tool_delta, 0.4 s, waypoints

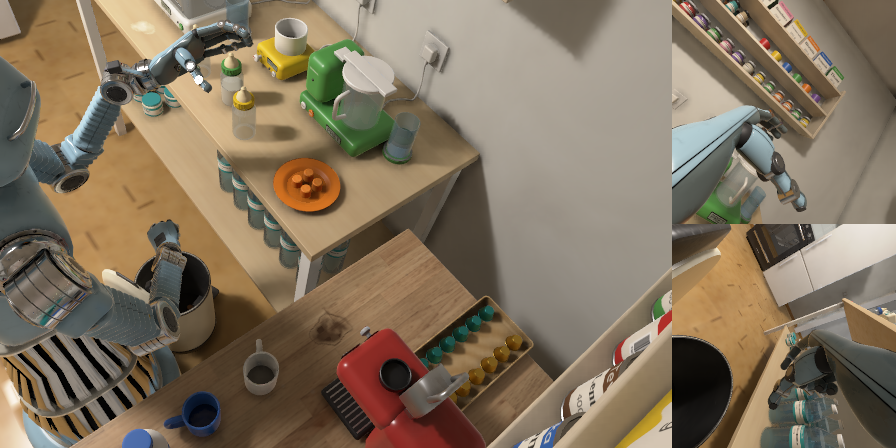R -309 1425 843, 36 89 27, -60 1 80, 27, tips 17 52 128, 16 125 128, 7 66 82, -10 64 67, -21 61 58. L -129 752 884, 81 -2 -59, -52 43 -73, 108, tips 16 -23 126, 25 -155 127, 7 -155 127, -11 -156 122, -28 -156 103. Camera 1994, 11 83 55, 99 -13 0

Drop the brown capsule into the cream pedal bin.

R481508476500500500501t499500500i500500500m500502500r500500502l501500502 L500499501
